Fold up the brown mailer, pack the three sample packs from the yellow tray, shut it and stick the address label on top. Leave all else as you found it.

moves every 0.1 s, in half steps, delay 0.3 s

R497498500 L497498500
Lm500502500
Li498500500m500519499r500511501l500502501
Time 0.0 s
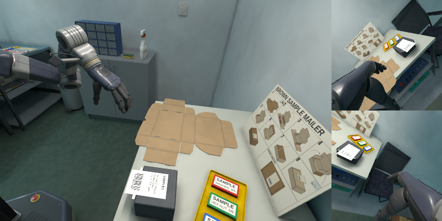C535 R431576274500600500594500465096t515488623i521606624m504606625r487607622l472604602e368577322 L455582372500600500406500535096t515512623i521394624m504394625r487393622l472396602e394582428

Li496500500m500544485r500542494l502524507
Li495500500m501554462r502563467l506554496
Lm502539457r503549448l507560468
Li498500500m502516471r502521458l505536455
Ll501510466
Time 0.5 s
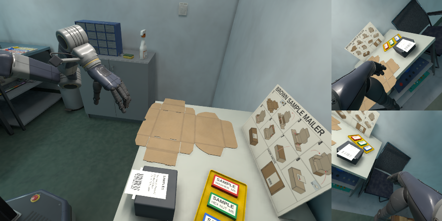C535 R431576274499600500594501465096t515488623i521606624m504606625r487607622l472604602e368576322 L455582372500600500406500535091t515512623i519394624m504418622r487412622l472404606e394582428

Lm500501494
Lm500500495r500500498l500498495
Lr500500498l500499497
Ri501500500r500489501l500498501 Lr500500498l501500498
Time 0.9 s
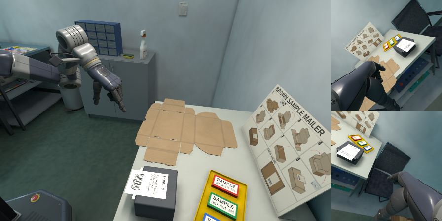C535 R431576274499600500594501465096t515488623i521606624m504606625r487607622l472604602e368576322 L455582372500600500406500535072t515512623i515395624m506456579r490461571l479462566e394582428

Ri502500500m501500500r500458494l502476507 Lr500500498
Rm502500500r502437467l506446496
Rm502500500r503451448l507440468 Lr500499499
Ri501500500l505464455 Lr500499499
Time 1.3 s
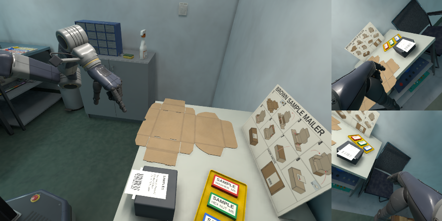C535 R431576274499600500594501465096t515488623i521606624m504606625r487604622l472604603e368576322 L455582372500600500406500535072t515512623i515394624m506456574r490461568l478461560e394582428

Rl501490466
Rl500501485
Rr500500498
Rr500501496l500501497 B501502501
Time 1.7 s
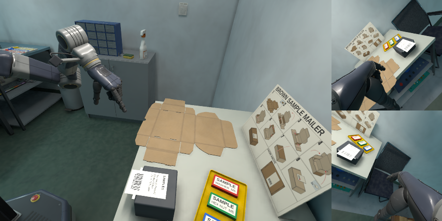C535 R431576274499600500594501465096t515488623i523605624m506606625r490539574l479538576e368576322 L455582372500600500406500535072t515512623i515394624m506456574r490460567l479461560e394582428

Rr500501496 B504508502
Rr500500498 B507516504
Rr500500499 B511523506
B515530509
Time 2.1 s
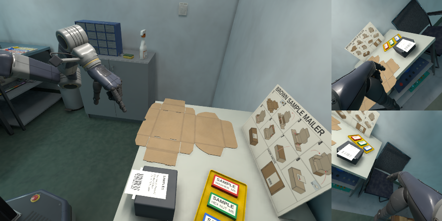C535 R431576274500600500594500465096t515488623i524605624m506606625r490539569l479539560e368576322 L455582373500600500406500535072t515512623i515394624m506456574r490460566l479461560e394582428

B518537511
R500500500 B520544512
B523549514
B525553515
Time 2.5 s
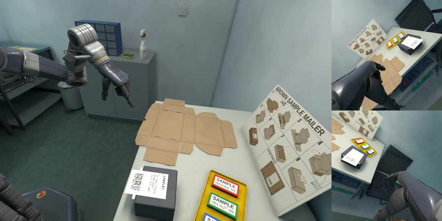C535 R440576283500600500594500467096t515488623i524605624m506606625r490540566l478539559e376576330 L462582382500600500406500533072t515512623i515394624m506456574r490460566l479461560e400582437

B526557516
B527560517
B529562517
B529563517
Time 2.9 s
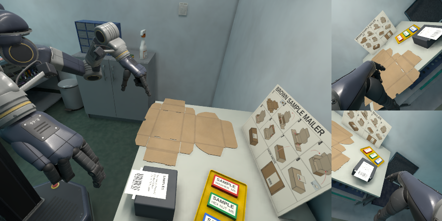C535 R459576305500600500596500471096t515488623i524605624m506606625r490540566l478539559e393576349 L476582405500600500404500529072t515512623i515394624m506456574r490460566l479461560e412582456

B529562518
B528561518
R495498497 B528559517
B526556515
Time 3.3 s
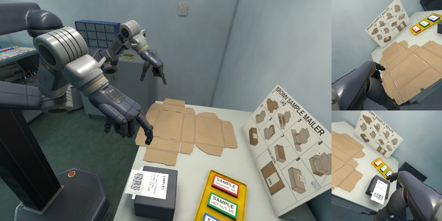C535 R481576334499600500597501476096t515488623i524605624m506606625r490540566l478539559e413576375 L494582435500600500403500524072t515512623i515394624m506456574r490460566l479461560e427582483

B524552514
B522547513
B520541512
B516535510
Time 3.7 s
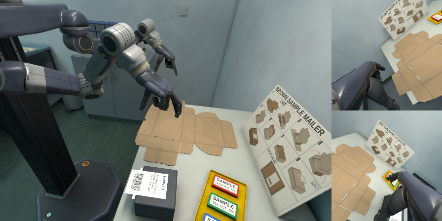C535 R501576363499600500598501481096t515488623i524605624m506606625r490540566l478539559e431576400 L509582464500600500402500519072t515512623i515394624m506456574r490460566l479461560e439582509

B513528508
B510521506
B506513504
B503506502
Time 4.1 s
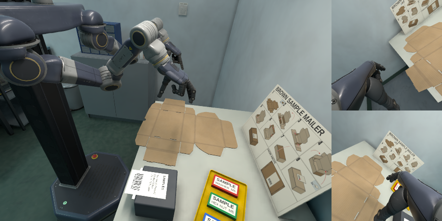C535 R515576384499600500599501484096t515488623i524605624m506606625r490540566l478539559e443576419 L519582486500600500401500516072t515512623i515394624m506456574r490460566l479461560e448582528

hold
hold
hold
hold
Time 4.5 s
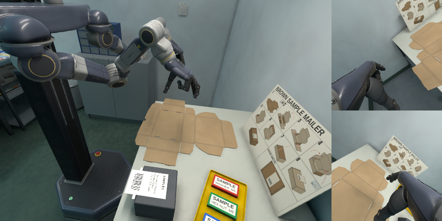C535 R519576392499600500599501486096t515488623i524605624m506606625r490540566l478539559e447577425 L522582494500600500401500514072t515512623i515394624m506456574r490460566l479461560e450582534

hold
L499500493500502500500
L503500476503508500500e508486504
L512504456503516500500e516468510
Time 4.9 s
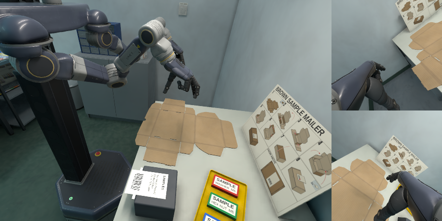C535 R519576392499600500599501486096t515488623i524605624m506606625r490540566l478539559e447576425 L521582493500600500401500514072t515512623i515394624m506456574r490460566l479461560e450582534

L516512439503520503500e522454513
L516522426502524506500e529440512
L512530422504526507500e530428511
L508538425503524510500e532422507
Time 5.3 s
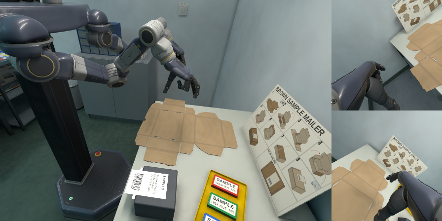C535 R519576392500600500599500486096t515488623i524605624m506606625r490540566l478539559e447577425 L523583489499600501402499521072t515512623i515394624m506456574r490460566l479461560e452578535

L505544435503520510500e531418503
L501546449501514510500e526418499
L500542466501508510500e522422495
L502536480502504509500e521434490
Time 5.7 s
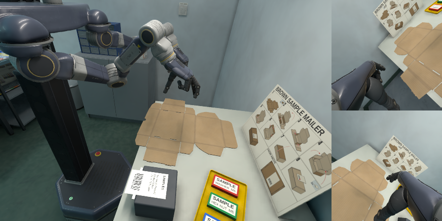C535 R519576392499600500599501486096t515488623i524605624m506606625r490540566l478539559e447576425 L526590473493600505408492538072t515512623i515394624m506456574r490460566l479461560e459563537

L504528492501500504500e514446488
L503518497500498503500e506464495
R497498497 L500508500e503484497
Le502492499
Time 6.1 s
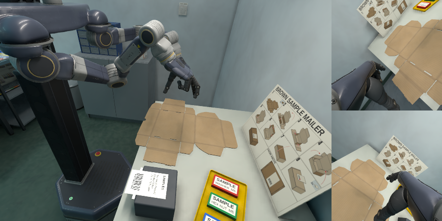C535 R519576392499600500599501486096t515488623i524605624m506606625r490540566l478539559e447576425 L527599465486599508412484545072t515512623i515394624m506456574r490460566l479461560e464546536

hold
hold
hold
hold
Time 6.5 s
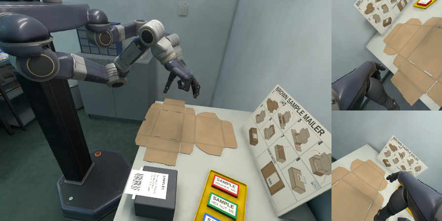C535 R519576392499600500599501486096t515488623i524605624m506606625r490540566l478539559e447576425 L528602465484598507412483544072t515512623i515394624m506456574r490460566l479461560e465541535

hold
L495496497
hold
hold
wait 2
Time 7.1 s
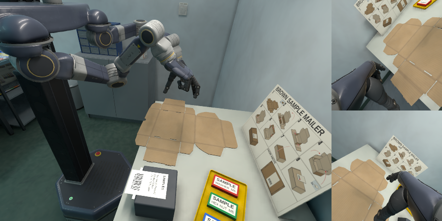C535 R519576392499600500599501486096t515488623i524605624m506606625r490540566l478539559e447576425 L527602465484598507412483544072t515512623i515394624m506456574r490460566l479461560e465541535

R499498496499500498500
R502492493497500497500
R505484488496500493500e509508489
R510478481492502488500e513514481
R513474476490502485500e515516477
R516466476489500483500e516516473
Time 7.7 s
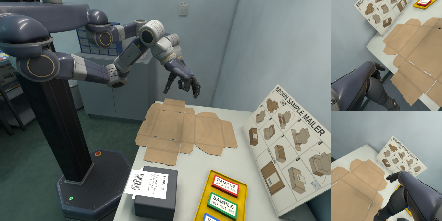C535 R520576391500600499599499486096t515488623i524605624m506606625r490540566l478539559e448576425 L527602465484599507412483544072t515512623i515394624m506456574r490460566l479461560e465540535

R516462473484500482500e518518469
R518458472482500479500e519522463
R519454473479498476500e518528456
R517452477476496475500e518526450
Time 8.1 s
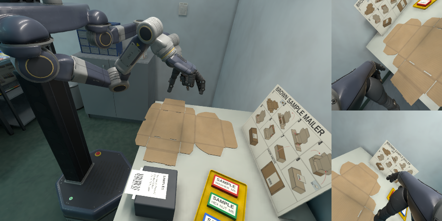C535 R523570386511599492598488485096t515488623i524605624m506606625r490540566l478539559e451580420 L527602465484599507412483544072t515512623i515394624m506456574r490460566l479461560e465541535

R516452481476494475500e517528449
R515454487474492475500e515530443
R513458494471490475500e512532437
R513464502469486479500e510532434
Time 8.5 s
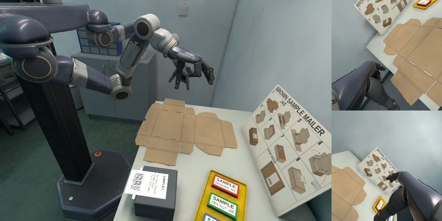C535 R529560380528593476595469490096t515488623i524605624m506606625r490540566l478539559e455585411 L527602465484599507412483544072t515512623i515394624m506456574r490460566l479461560e465541535

R512474514469484482500e504530431
R509486523470482483500e499532430
R506496532471478485500e495530429
R507496539477474485500e499520428
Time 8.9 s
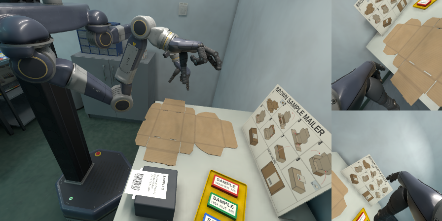C535 R533550379546580460588453506096t515488623i524605624m506606625r490540566l478539559e458591398 L527602465484599507412483544072t515512623i515394624m506456574r490460566l479461560e465541535

R509482548487472485500e511502423
R510462555499468483500e525480416
R507452554507464486500e535458408
R501458551509464492500e534446398
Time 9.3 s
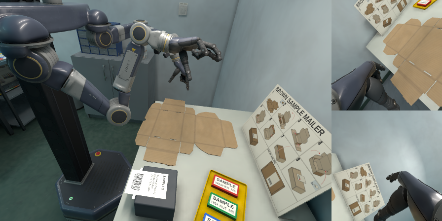C535 R536547386561564453579446530096t515488623i524605624m506606625r490540566l478539559e458597383 L527602465484599507412483544072t515512623i515394624m506456574r490460566l479461560e465541536

R497478542508466501500e526438391
R493506529506470510500e511436389
R490532513504476520500e498434389
R488556495503484529500e485434392
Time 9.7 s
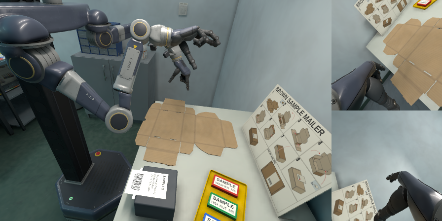C535 R539539399577557471563439547096t515488623i524605624m506606625r490540566l478539559e464589363 L527602465484599507412483544072t515512623i515394624m506456574r490460566l479461560e465541536

R485576476504492536500e472432393
R481590459505498540500e461432402
R475598443506506545500e453434411
R469600429506512547500e448436421
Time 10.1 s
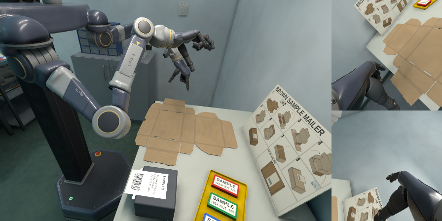C535 R537546403572568486562446557096t515488623i524605624m506606625r490540566l478539559e464576339 L527602465484599507412483544072t515512623i515394624m506456574r490460566l479461560e465541536

R463598419509518548500e445440432
R458592413510524546500e442444441
R452584412511528543500e443446451
R450574416511528541500e445450460
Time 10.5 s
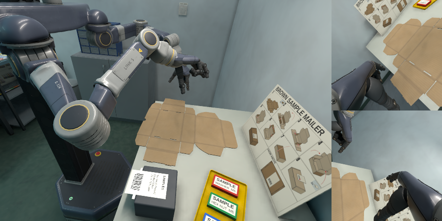C535 R531569391546588487579467553096t515488623i524605624m506606625r490540566l478539559e454561319 L527602465484599507412483544072t515512623i515394624m506456574r490460566l479461560e465541536

R447564422510528536500e450454469
R449554431509530532500e457462477
R454546439508528528500e460466481
R459536448508524522500e464470486
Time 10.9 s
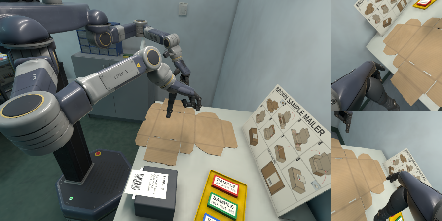C535 R520588372512599489594492533096t515488623i524605624m506606625r490540566l478539559e441550307 L527602464484599507412483544072t515512623i515394624m506456574r490460566l479461560e465541536

R465526459507520518500e474482491
R474516472505514512500e482482494
R483512483502508509500
R491504492501504504500
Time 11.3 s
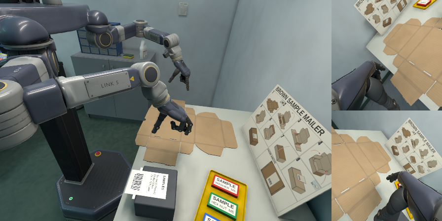C535 R509599359489599496598511513096t515488623i524605624m506606625r490540566l478539559e432542303 L527602464484598507412483544072t515512623i515394624m506456574r490460566l479461560e465541535

hold
hold
hold
hold
